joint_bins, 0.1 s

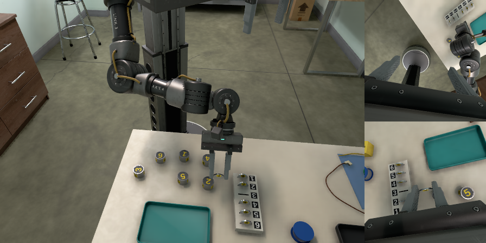R joints 33 20 -37 82 -24 -86 94, 639 -281 889, 44 -36 -82, -64 -76 -1, 30. L joints 136 -16 -133 85 -33 49 -162, 504 -57 1227, 0 0 -100, 0 -100 0, 110. Torso joints 862. Camera 930 -604 1483, -61 41 -68, 56 83 0

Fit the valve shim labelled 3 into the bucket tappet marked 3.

117 124 153 137 120 121 116 64 128 128 128 128 128 128 128 255 128
